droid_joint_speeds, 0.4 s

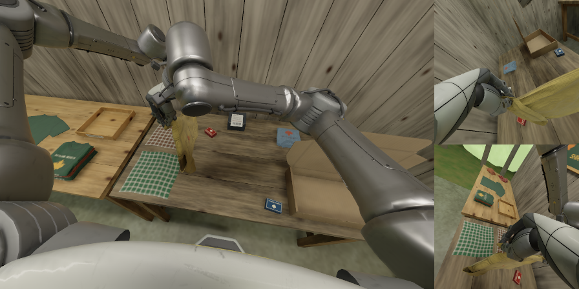R joints 80 13 -56 121 60 -88 51, 433 209 424, 0 0 -100, 43 90 0, 0, tips 19 53 130, 27 62 136, 5 58 134, -12 54 132. L joints 104 60 -126 78 -12 45 97, 690 208 355, 0 0 -100, -25 97 0, 0, tips 19 -54 130, 29 -60 135, 7 -57 134, -11 -54 131. Torso joints 841. Base. Head 9 52. Camera 132 14 733, 61 9 -79, 15 -99 0

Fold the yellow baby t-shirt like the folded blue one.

[0.02, -0.02, 0.02, -0.04, 0.02, 0.00, -0.03, 1.00, 0.000, 0.000, 0.000, 0.000, 0.000, 0.000, 0.000, 0.000, 0.000, 0.000, 0.000, 0.000, 0.01, 0.01, 0.00, -0.01, 0.00, 0.02, 0.00, 1.00, 0.000, 0.000, 0.000, 0.000, 0.000, 0.000, 0.000, 0.000, 0.000, 0.000, 0.000, 0.000, 0.004, 0.000, 0.000, 0.000, 0.00, 0.00]
